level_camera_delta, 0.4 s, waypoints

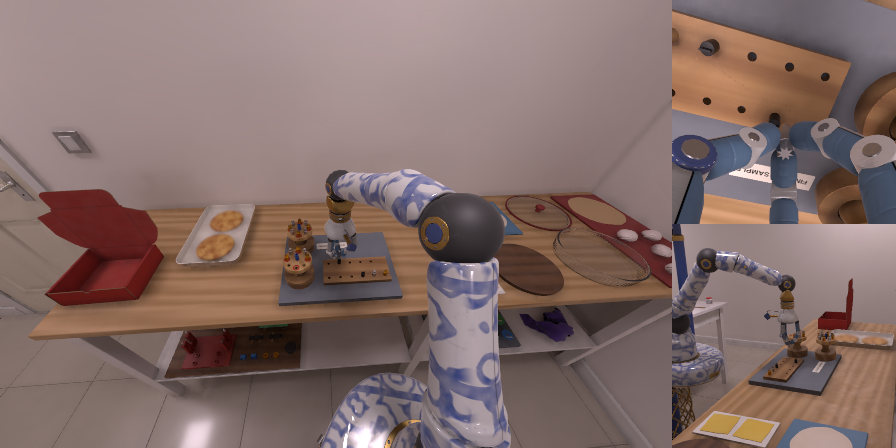R 11 555 493, 0 100 2, -98 0 18, 8, tips 0 -11 146, 11 6 146, -10 6 146. Base. Camera 686, 0 66 75, 100 0 0

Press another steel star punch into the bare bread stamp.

R419472471500498501492t500507497i491494494m509495495 B500501500
